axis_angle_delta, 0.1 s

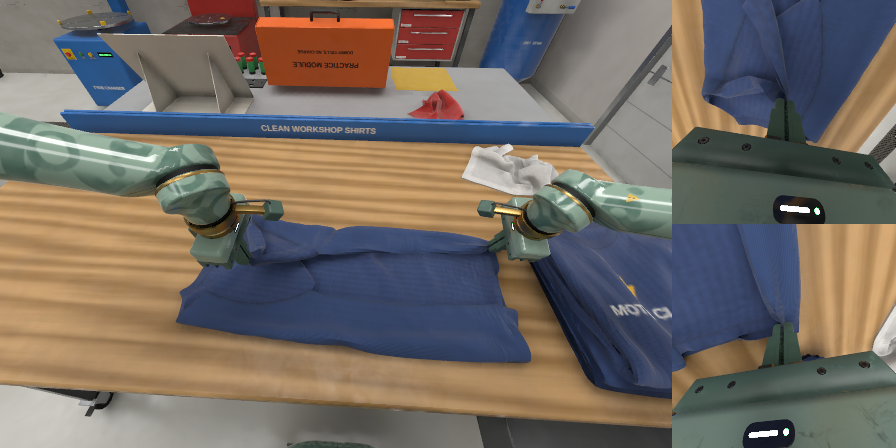R 528 -329 859, 32 0 -95, 95 -4 31, 3. L 432 190 920, 15 -1 -99, -99 6 -15, 2. Base. Head 3 49. Camera 160 4 1332, 66 3 -75, 5 -100 0

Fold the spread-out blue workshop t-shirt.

right position: -0.5 0.0 -0.5; rotation: 0.05 -0.98 -0.17 3.0; gripper: 0.0
left position: -0.9 -0.1 -2.7; rotation: 0.07 -0.01 -1.00 0.4; gripper: 0.0
base: 0.0 0.0 0.0
